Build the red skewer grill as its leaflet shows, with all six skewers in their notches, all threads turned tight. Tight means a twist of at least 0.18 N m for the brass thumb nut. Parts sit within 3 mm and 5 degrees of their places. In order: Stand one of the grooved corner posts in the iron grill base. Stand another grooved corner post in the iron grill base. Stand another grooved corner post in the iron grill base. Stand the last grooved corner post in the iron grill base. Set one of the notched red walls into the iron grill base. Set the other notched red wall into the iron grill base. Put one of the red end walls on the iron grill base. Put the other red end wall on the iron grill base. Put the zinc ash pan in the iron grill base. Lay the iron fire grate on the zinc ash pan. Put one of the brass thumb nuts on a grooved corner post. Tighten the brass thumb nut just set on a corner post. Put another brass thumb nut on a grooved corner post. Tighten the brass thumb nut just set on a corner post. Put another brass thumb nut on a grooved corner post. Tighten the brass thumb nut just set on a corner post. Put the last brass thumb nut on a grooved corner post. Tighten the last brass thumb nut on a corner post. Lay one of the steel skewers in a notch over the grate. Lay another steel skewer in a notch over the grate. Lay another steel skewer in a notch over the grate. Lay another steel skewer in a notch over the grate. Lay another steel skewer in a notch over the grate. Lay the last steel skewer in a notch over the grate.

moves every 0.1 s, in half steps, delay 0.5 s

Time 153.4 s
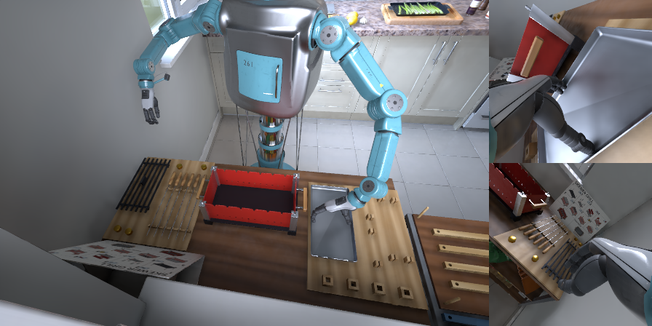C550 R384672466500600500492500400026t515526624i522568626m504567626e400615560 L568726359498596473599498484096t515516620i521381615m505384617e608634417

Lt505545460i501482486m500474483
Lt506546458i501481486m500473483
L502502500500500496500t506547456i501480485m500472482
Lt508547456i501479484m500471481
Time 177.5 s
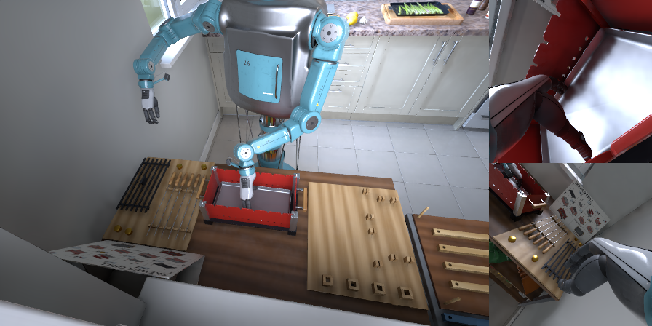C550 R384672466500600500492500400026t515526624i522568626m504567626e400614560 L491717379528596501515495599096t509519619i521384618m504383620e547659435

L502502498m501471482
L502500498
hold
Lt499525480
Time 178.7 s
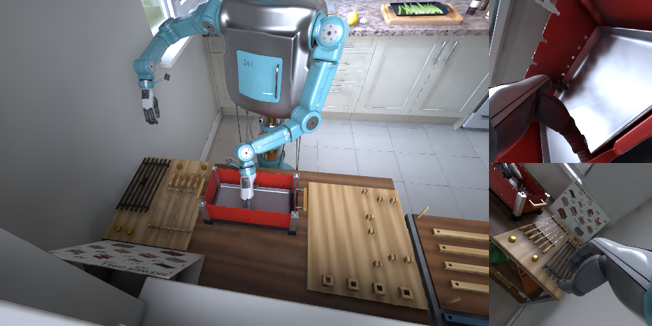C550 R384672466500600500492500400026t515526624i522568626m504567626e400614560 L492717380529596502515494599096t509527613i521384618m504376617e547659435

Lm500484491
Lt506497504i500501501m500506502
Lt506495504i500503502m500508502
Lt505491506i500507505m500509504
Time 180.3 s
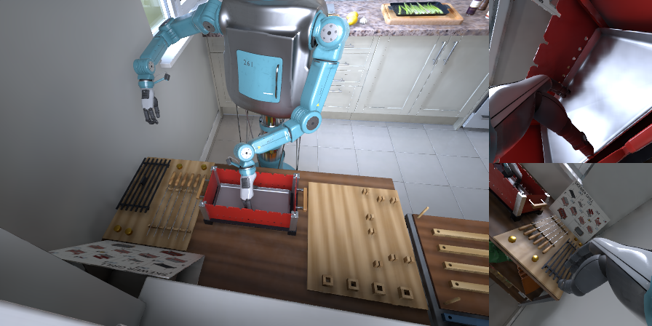C550 R384672466500600500492500400026t515526624i522568626m504567626e400614560 L492716379529596502516493598096t512518621i521396625m504393626e547659435

L493512505t499502500
L495508510t497508498
L499504508
L499502508
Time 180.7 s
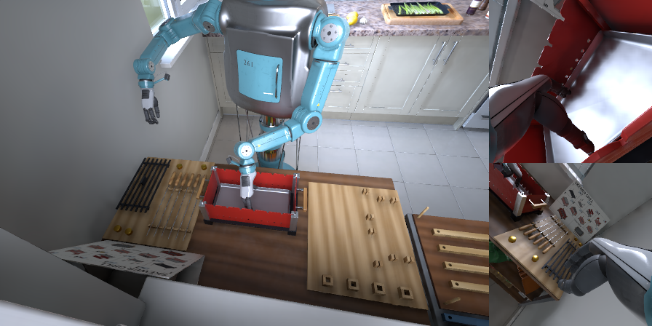C550 R384672466500600500492500400026t515526624i522568626m504567626e400614560 L491714379528596498516497599096t516510624i521398625m504393626e548659436

L501502510t499502499
L501502510
L501502508
hold
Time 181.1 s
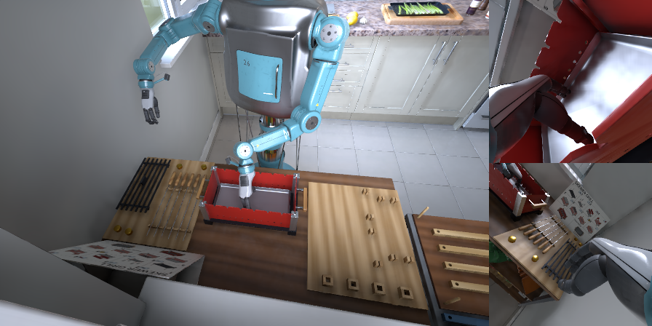C550 R384672466500600500492500400026t515526624i522568626m504567626e400614560 L490716380528596496516499599096t517509624i521396625m504393626e547659436

L500500502
Lt499502499
Lt499503499
hold
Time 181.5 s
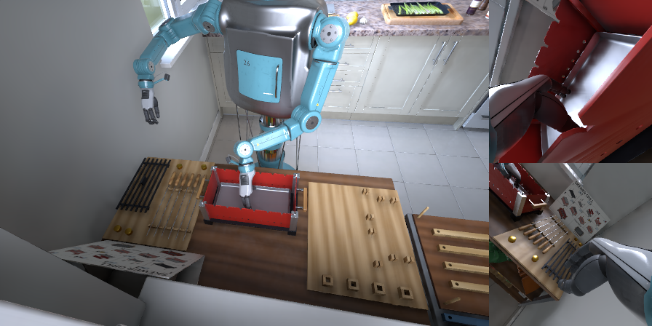C550 R384672466500600500492500400026t515526624i522568626m504567626e400614560 L490717381528596496516499599096t516511623i521396625m504393626e548660437

Lt500503499
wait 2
L499500494
L499500486t500502499
L498498482t501500500
L498500484t500499501
L497500488
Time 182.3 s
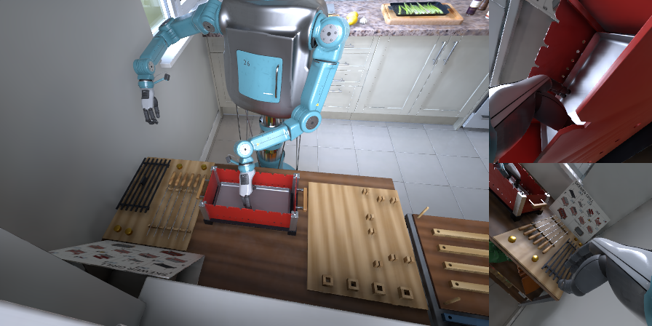C550 R384672466500600500492500400026t515526624i522568626m504567626e400614560 L490717382528596496516499599096t515512623i521396625m504393626e548660438

L499500492
L498500496
Lm500499499
L500500498
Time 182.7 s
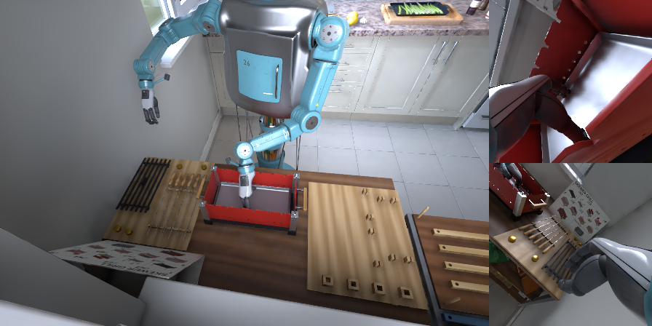C550 R384672466500600500492500400026t515526624i522568626m504567626e400614560 L490716380528596496516499599096t515514622i521396625m504393626e547659436

hold
hold
Lm500497499
hold
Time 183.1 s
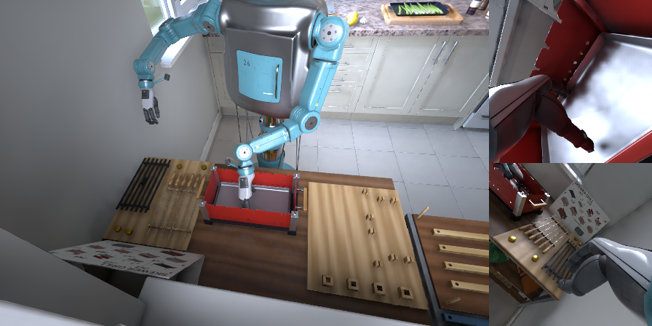C550 R384672466500600500492500400026t515526624i522568626m504567626e400614560 L490716378528596496516499599096t515513623i521396625m504395626e546658435

hold
Lm499498500
hold
Lm499498500
Lm500498500
hold
hold
Lm500498500
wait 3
L500502498m500499500
hold
hold
L500498502m501499500
L501496508
L501488510
L501478506m500501499
L500458500m500501499
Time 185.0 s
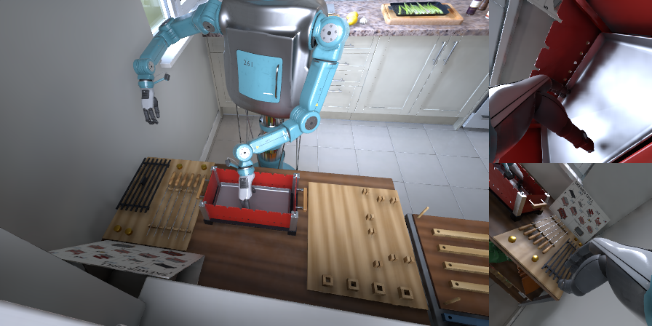C550 R384672466500600500492500400026t515526624i522568626m504567626e400614560 L490716378528596496516500599096t515513623i521396625m504393625e546658435

L500440498m499501500
L500420500
L500406500e500494484
L500400500e494490477
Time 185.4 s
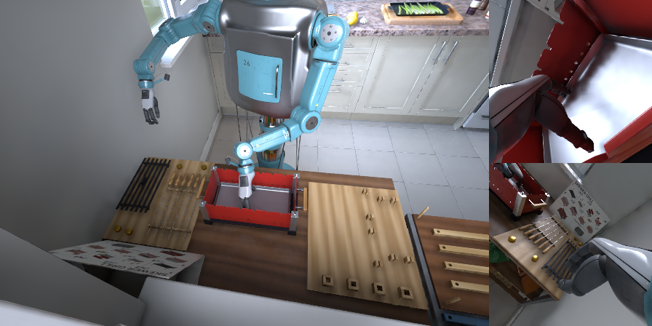C550 R384672466500600500492500400026t515526624i522568626m504567626e400614560 L490715379528596496516499599096t515513623i521396625m505393626e547659436

L500400500e488488477
L500400500e482484476
L498398500
L498406500
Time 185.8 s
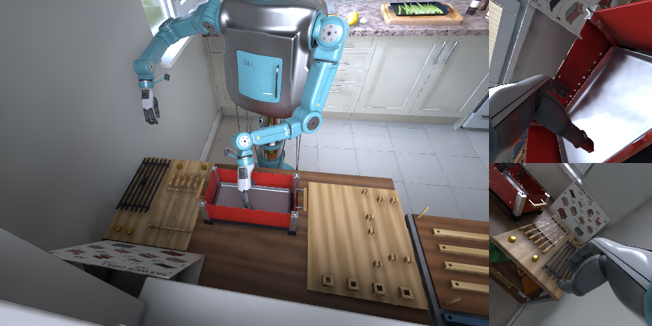C550 R384672466500600500492500400026t515526624i522568626m504567626e400614560 L490701379528596496517500599096t515513623i521396625m504394625e548659435

L500418500
L500438498
L500458500
L500476500e486494499
